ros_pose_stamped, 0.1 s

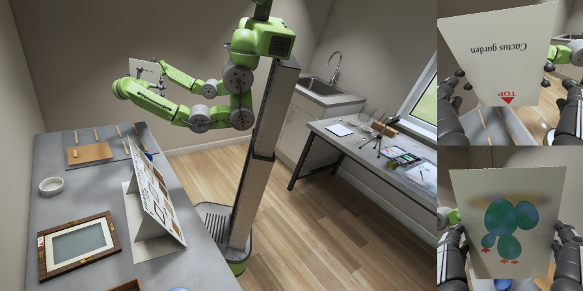R 521 -4 394, 1 100 1, 100 -1 0, 126, tips 18 -81 142, 18 80 143, -18 80 143, -18 -81 142. L 508 22 385, 7 -95 -30, -99 -3 -13, 126, tips 19 91 136, 18 -90 136, -18 -91 136, -18 90 136. Base. Camera 75 1102 845, 3 -83 -55, -98 -13 15
right_pose: {position: {x: 0.5214, y: -0.0039, z: 0.3937}, orientation: {x: -0.501, y: -0.494, z: -0.504, w: 0.501}}
right_gripper: {position: 0.1261}
right_thumb: {thumb_x: 0.0184, thumb_y: -0.0809, thumb_z: 0.1425}
right_index: {index_x: 0.0184, index_y: 0.0797, index_z: 0.1428}
right_middle: {middle_x: -0.0184, middle_y: 0.0799, middle_z: 0.1427}
right_ring: {ring_x: -0.0184, ring_y: -0.0810, ring_z: 0.1421}
left_pose: {position: {x: 0.5077, y: 0.0222, z: 0.3853}, orientation: {x: 0.552, y: -0.586, z: 0.460, w: 0.374}}
left_gripper: {position: 0.1261}
left_thumb: {thumb_x: 0.0189, thumb_y: 0.0905, thumb_z: 0.1360}
left_index: {index_x: 0.0184, index_y: -0.0896, index_z: 0.1362}
left_middle: {middle_x: -0.0184, middle_y: -0.0905, middle_z: 0.1358}
left_ring: {ring_x: -0.0184, ring_y: 0.0897, ring_z: 0.1362}
base: {forward: 0.0000, left: 0.0000, turn_left: 0.000}

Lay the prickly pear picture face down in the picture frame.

right_pose: {position: {x: 0.5190, y: -0.0035, z: 0.3913}, orientation: {x: -0.500, y: -0.501, z: -0.500, w: 0.499}}
right_thumb: {thumb_x: 0.0184, thumb_y: -0.0529, thumb_z: 0.1505}
right_index: {index_x: 0.0184, index_y: 0.0363, index_z: 0.1513}
right_middle: {middle_x: -0.0184, middle_y: 0.0364, middle_z: 0.1513}
right_ring: {ring_x: -0.0184, ring_y: -0.0400, ring_z: 0.1511}
left_pose: {position: {x: 0.5140, y: 0.0301, z: 0.4267}, orientation: {x: 0.525, y: -0.537, z: 0.485, w: 0.448}}
left_thumb: {thumb_x: 0.0189, thumb_y: 0.0907, thumb_z: 0.1359}
left_index: {index_x: 0.0184, index_y: -0.0900, index_z: 0.1360}
left_middle: {middle_x: -0.0184, middle_y: -0.0906, middle_z: 0.1358}
left_ring: {ring_x: -0.0184, ring_y: 0.0900, ring_z: 0.1361}
base: {forward: 0.0000, left: 0.0000, turn_left: 0.001}
